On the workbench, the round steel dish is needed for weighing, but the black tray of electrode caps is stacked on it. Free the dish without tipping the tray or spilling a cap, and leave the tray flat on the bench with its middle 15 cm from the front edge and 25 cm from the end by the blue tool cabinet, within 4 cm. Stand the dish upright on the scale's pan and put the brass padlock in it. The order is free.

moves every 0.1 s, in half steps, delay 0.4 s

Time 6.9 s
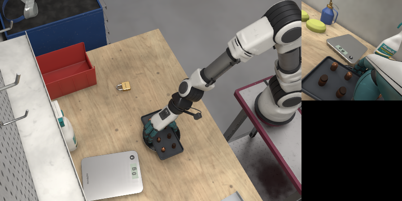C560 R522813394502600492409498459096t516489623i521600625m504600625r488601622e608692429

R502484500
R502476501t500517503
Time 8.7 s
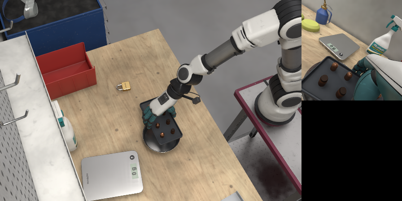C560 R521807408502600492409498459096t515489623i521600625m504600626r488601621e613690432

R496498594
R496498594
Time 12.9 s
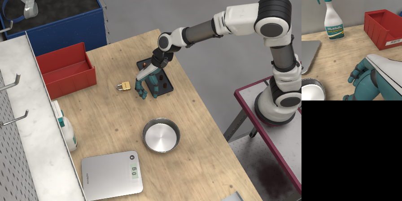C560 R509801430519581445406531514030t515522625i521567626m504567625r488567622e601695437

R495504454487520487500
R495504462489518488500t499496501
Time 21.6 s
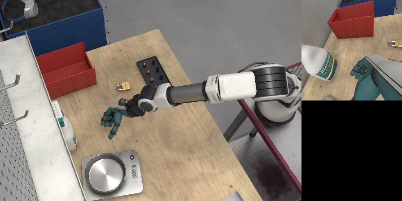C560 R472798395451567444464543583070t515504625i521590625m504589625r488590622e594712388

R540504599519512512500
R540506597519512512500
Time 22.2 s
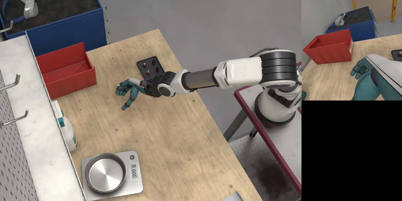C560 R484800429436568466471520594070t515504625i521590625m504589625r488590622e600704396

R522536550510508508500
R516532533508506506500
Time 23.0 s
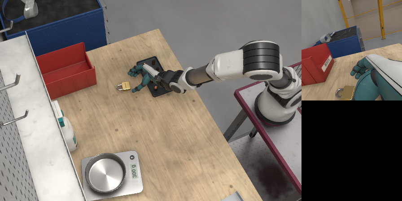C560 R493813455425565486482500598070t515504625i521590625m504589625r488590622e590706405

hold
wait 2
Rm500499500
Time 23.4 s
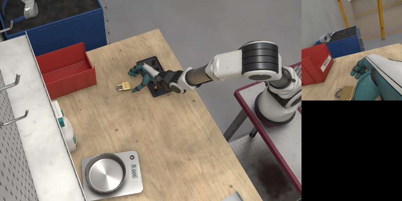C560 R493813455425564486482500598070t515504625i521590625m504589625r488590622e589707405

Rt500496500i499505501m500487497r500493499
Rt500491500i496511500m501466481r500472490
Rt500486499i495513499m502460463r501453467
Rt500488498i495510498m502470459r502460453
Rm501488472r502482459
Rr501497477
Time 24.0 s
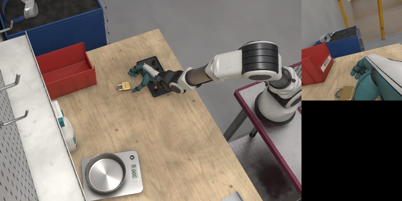C560 R493813455425565486482500598070t515503625i521591625m504586625r488588622e589707405

Rm500499494
Rm500500496r500500496
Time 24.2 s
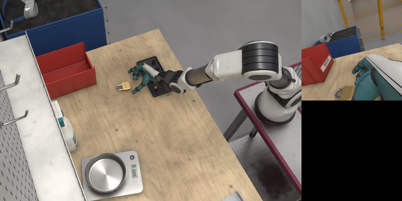C560 R493813455425565486482500598068t515495625i518601625m505556606r488559610e589707405

hold
Rr500500499
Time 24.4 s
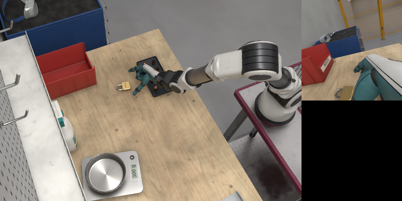C560 R493813455425565486482500598071t515489623i515605624m506544581r489540575e589707405

hold
hold
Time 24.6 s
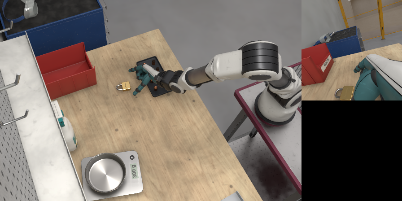C560 R493813455425565486482500598071t515488623i515605624m506544577r490540568e589707405

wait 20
R488502503502496493500t500504501i500498501
R475508508503490485500t500517502i500488502
R474516510502488483500t500517501
R479518507503490487500t500514500i500487500
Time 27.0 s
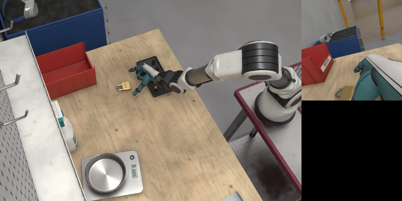C560 R493813455425565486482500598072t515488623i515605624m506544575r490541566e589707405

R484524502502492491500t500511500i500490500
R489528498501496496500i500490500
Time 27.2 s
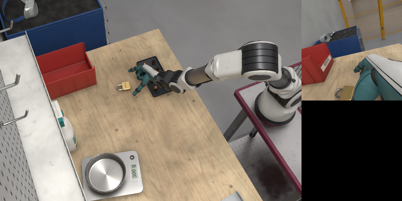C560 R492813456426566486481499598071t515488623i515605624m506544575r490541566e589707405

R494522499t500509500i500496500m500500499
R497514497t501516499i501489500m500500497r500500498
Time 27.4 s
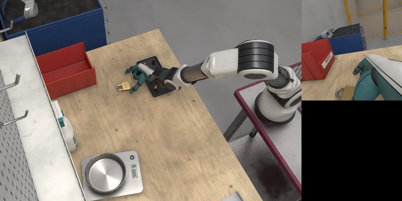C560 R489815457431571483477500597053t515501625i515595626m506544575r490541566e586708407

R500506500t500502500i500497500m501500500r500499500
Rt500508499i501488499m500500498r500500498
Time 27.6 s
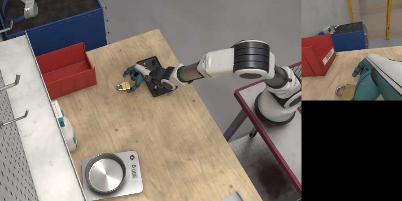C560 R487818457435574482473500596043t515507624i515588625m506544575r490541566e584710408

Rt500491500i500503500m500500502r500500501
Rt500493500m500500501
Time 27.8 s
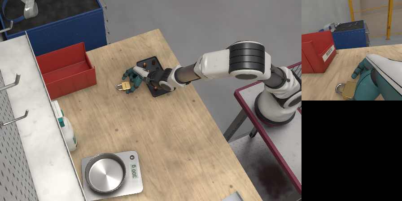C560 R486822457435574482473500596036t515513625i515584626m506544574r490541566e581712408

hold
hold
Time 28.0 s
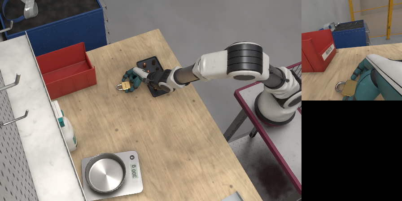C560 R486823457435574482473500596025t516520624i515578626m506544573r490540565e580713408

Rt500510500i500491500
Rt500513500i500488500
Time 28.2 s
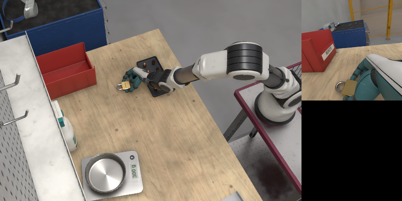C560 R486823457435574482473500596024t515520624i516575625m506544573r490540565e580713409

Rt500512500i500488500
Rt500504500i500498499
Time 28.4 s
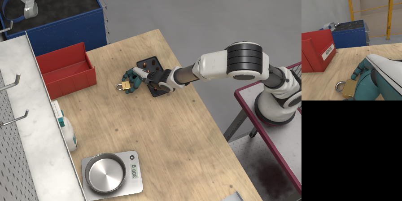C560 R486823457435574482473500596034t515513624i515581626m506544574r490540566e580713409

Rt501506499i501491498m500500499r500500499
Rt501514497i502483496m500500497r500500497
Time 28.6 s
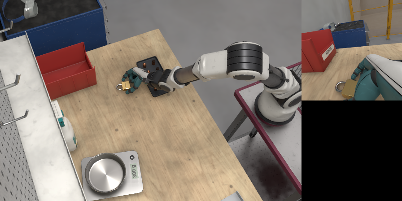C560 R486823457435574482473500596032t515514624i515579626m506544574r490540566e580713409

R502492500t501518495i502479494
R502478500m500500497r500500497
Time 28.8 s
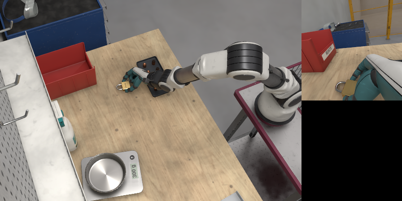C560 R486823457435574482473500596022t515521625i515573626m506544574r490540566e580713409

R503460497t502521494i503478494m500500497r500500497
R502444491i503480495m500500497
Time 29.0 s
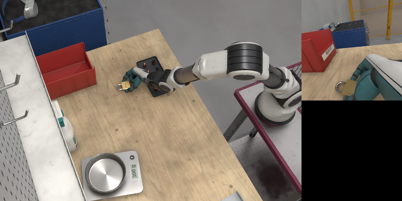C560 R486823457435574482473500596022t515522625i515573626m506544574r490540566e580713409

R500438484m500500497r500500497
R500442473
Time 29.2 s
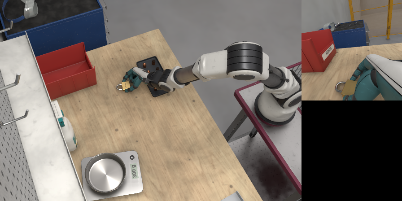C560 R486823457435574482473500596021t515522625i515571625m506544572r490540563e580713409

R499456471t502520495i503478494m500500497r500501497
R500474482
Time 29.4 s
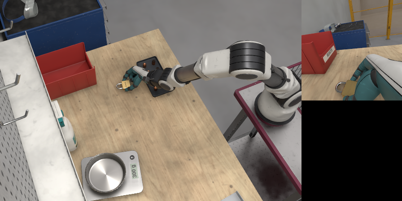C560 R486819457435574482473500596021t515521624i515571625m507544570r490540562e583711408

Rm500500497r500501498
R502496500
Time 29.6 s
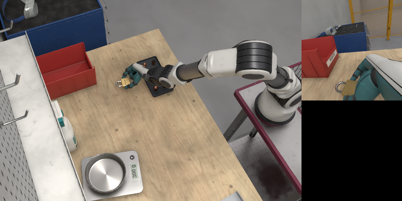C560 R485813455435574482473500596020t515522624i515571625m507544568r490540560e587708406

hold
R502494493500498500500m500501499r500501499
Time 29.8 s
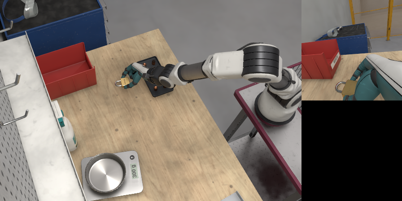C560 R485808452435574482473500596020t515522624i515571625m507544567r490541559e590707402

R500492473500494500500
R495490452500490500500
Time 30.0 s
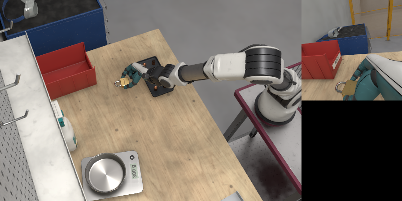C560 R485807451435574482473500596020t515522624i515571625m507544564r490542557e591707401

R492488434500486500500
R491486422500484500500
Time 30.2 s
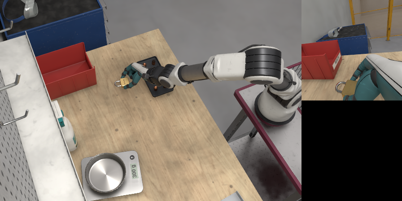C560 R485807451435574482473500596020t515522624i515571625m507544564r490542557e591707401

R489484412500482500500
R487484402500480500500
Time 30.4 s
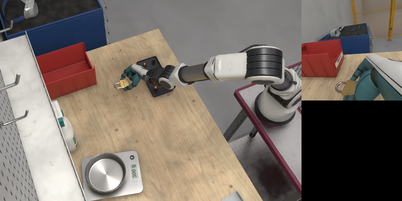C560 R484807448436574480470500595021t515522624i515571625m507545563r490542556e591707401

R486482400500478500500
R486482400500480502500
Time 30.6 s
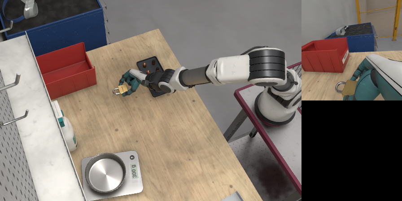C560 R483806440437574476465500594021t515522624i515571625m507545563r490543556e593707399

R488482400500480502500
R488484400500480500500
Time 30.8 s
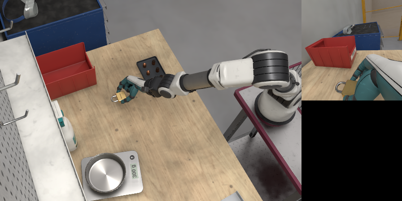C560 R481805430439574472458500591021t515522624i515571625m507545563r490543556e595707396

R487486402500480500500
R486488400500480500500
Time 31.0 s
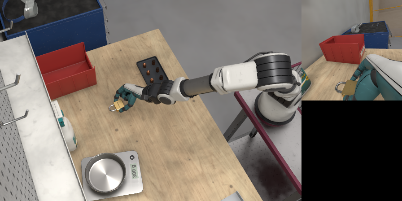C560 R480803419442574467451500587021t515522624i515571625m507545563r490543556e597707394

R486490398498480500500
R486492400498480500500
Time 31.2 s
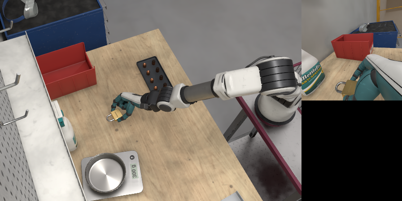C560 R478802408444574463445500584021t515522624i515571625m507545563r490543556e598707391

R486494400500482500500
R488496400500484502500
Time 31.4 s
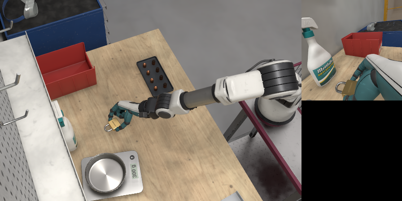C560 R476801397447574459439500579021t515522624i515571625m507545563r490543556e599708389

R488500400500484502500
R489508410498484500500
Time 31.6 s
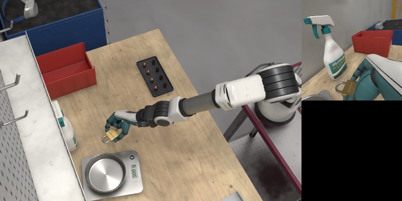C560 R475800385450574455433500574021t515522624i515571625m507545563r490543556e599709387

R491528430498488500500
R494542456500494500500t501520495r500501500
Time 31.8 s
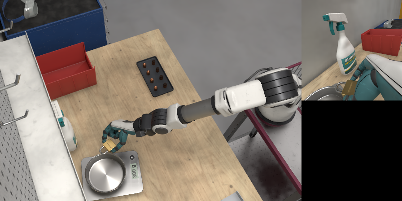C560 R473800374453574452428500570021t515522624i515571625m507545563r490543556e599711384

R498548476
R502540489
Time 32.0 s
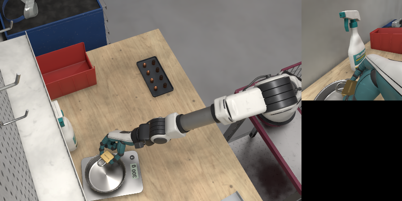C560 R471801363456574449424500565021t515522624i515571625m507545563r490543556e598714380

R502530500
R502520500t501513497i502486497
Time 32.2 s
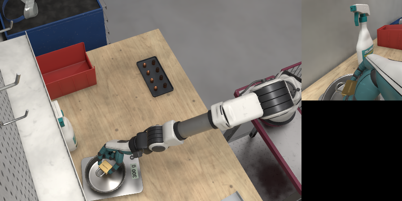C560 R470805357458574448422500563021t515522624i515571625m507545563r490543556e596717378

R502508501t500503500i500497500
Rt500498500i500502500
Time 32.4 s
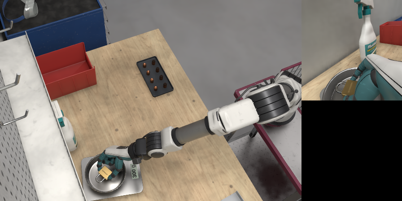C560 R470811354459574448422500562021t514522624i515571625m507545563r490543556e594720376

Rt500497500i500503500
R502498500t500494500i500506500m500500501r500499501
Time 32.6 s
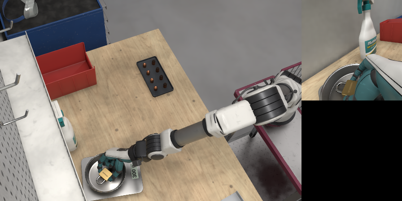C560 R470814354459574448422500562021t514522624i515571625m507545563r490543556e592722376

Rt500491500i500509500m500499505r500498505
Rt500490500i500509500m500498507r500497507
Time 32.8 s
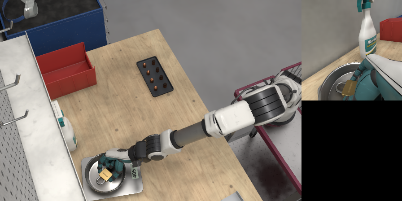C560 R470815354458574447422500562023t514521624i514572626m507545563r490543556e591722376

Ri501507500m500499507r500498507
Rm500500506r500499505
